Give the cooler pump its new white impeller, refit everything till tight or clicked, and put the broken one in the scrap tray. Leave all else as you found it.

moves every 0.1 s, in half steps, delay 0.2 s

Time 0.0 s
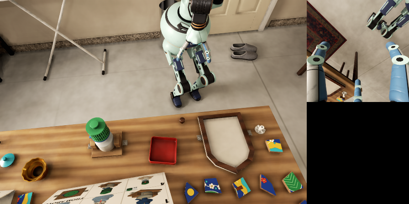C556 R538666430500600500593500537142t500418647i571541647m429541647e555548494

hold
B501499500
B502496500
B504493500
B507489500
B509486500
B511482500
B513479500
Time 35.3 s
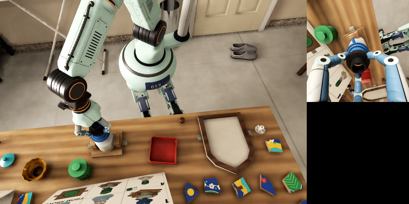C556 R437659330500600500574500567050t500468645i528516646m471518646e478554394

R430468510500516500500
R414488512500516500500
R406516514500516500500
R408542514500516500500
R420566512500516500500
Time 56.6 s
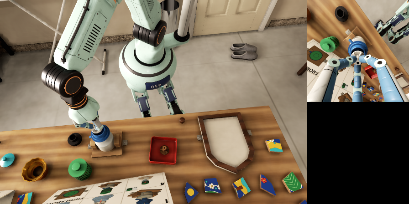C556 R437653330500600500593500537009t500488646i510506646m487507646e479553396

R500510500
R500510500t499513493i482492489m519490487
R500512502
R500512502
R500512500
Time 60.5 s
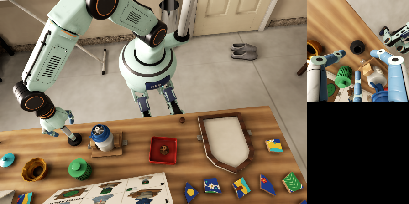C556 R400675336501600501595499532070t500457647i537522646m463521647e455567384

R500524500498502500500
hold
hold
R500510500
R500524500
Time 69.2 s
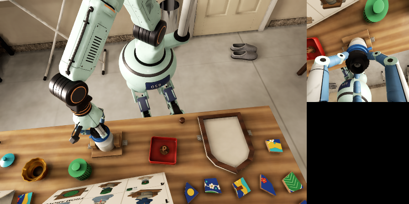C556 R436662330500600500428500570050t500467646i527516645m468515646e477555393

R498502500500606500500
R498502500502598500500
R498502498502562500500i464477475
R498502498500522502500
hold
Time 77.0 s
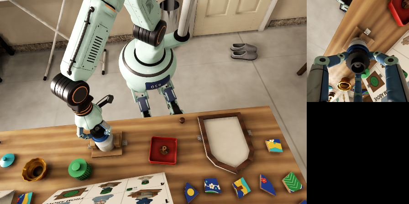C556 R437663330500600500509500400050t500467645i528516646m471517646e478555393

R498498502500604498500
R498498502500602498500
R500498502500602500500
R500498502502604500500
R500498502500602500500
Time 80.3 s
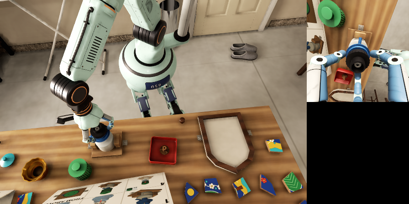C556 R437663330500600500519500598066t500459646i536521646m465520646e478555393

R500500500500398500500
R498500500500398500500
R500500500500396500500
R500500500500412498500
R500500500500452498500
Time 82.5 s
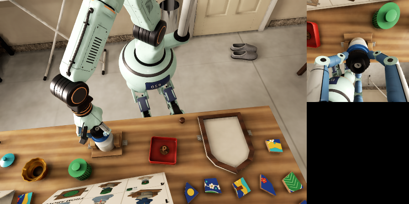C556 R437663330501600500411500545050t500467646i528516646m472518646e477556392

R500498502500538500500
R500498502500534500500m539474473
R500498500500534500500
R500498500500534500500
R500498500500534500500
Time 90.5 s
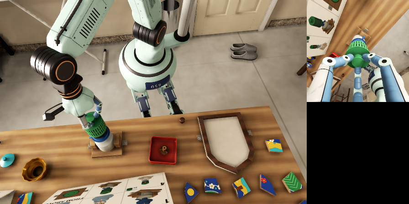C556 R437641330500600500482500598023t500480646i517510646m484509646e481551400

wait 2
R500500502
R500502504
R500506502
R500510500
R500512500
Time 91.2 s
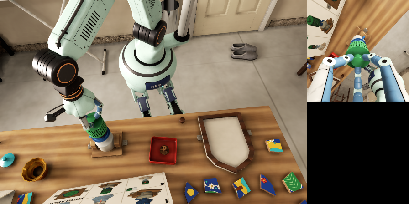C556 R437642331500600500482500598023t500480646i517510646m484509646e481551400

R500512500
R500512500
R500510500
R500510500
R500510500
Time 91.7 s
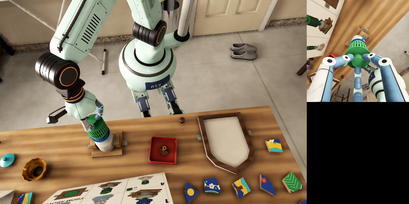C556 R437646331500600500482500598023t500480646i517510646m484509646e481552399

R500510500
R500512500
R500512500
R500512500i478486486
R500512500
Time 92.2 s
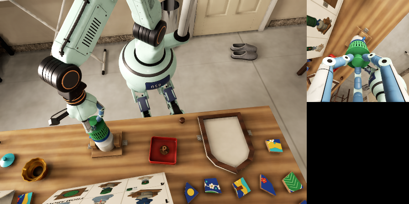C556 R437648331500600500482500598023t500480646i517510646m484509646e480552398

R500510500
R502510500
R502510500
R500510500
R500500500
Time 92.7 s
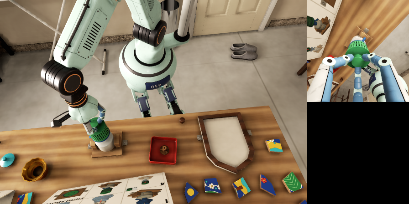C556 R437651331500600500482500598023t500480646i517510646m484509646e480553397

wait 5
Rt500513494i484490491m515491491
R500498500t500504499i495497498m505497498
Rt500499500i501501500m499501500
R500494500t500497500i503502500m497502500
R500482500t500495500i504502500m495503500
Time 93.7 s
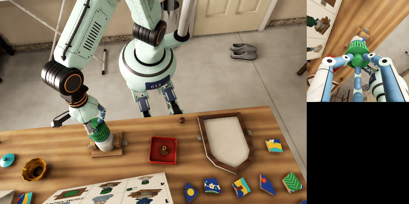C556 R437651331500600500482500598024t500479646i518510646m483510646e480553397

R500466502t500483500i514508500m484509500
R504454508t500486500i512507500m486508500
R508446518
R518446538t500498500m497502500
R526454556
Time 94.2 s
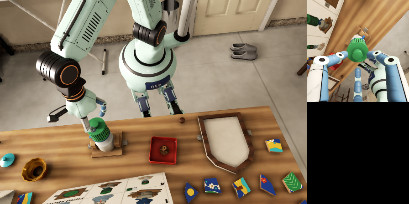C556 R438643332500600499482501598056t500463646i531517646m469518646e481551400

R532466564
R532478566
R526488554
R518494538
R508498518
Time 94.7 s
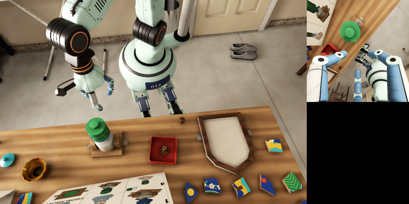C556 R445633347500600499482501598060t500462646i533518646m467519646e491546415

hold
hold
hold
hold
hold
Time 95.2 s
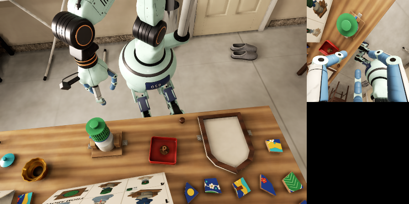C556 R447633351500600500482500598060t500462646i533518646m467519646e494545420

hold
hold
hold
hold
hold
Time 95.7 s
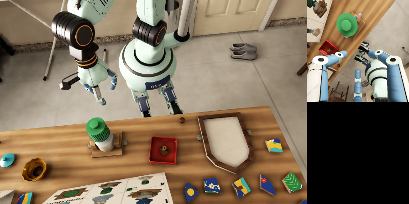C556 R447633351500600500482500598060t500462646i533518646m467519646e494545420

hold
hold
hold
hold
hold
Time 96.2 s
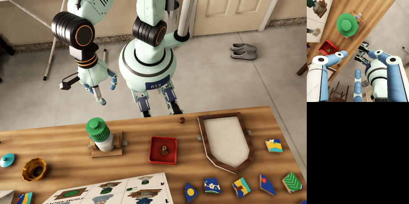C556 R447633351500600500482500598060t500462646i533518646m467519646e494545420

done
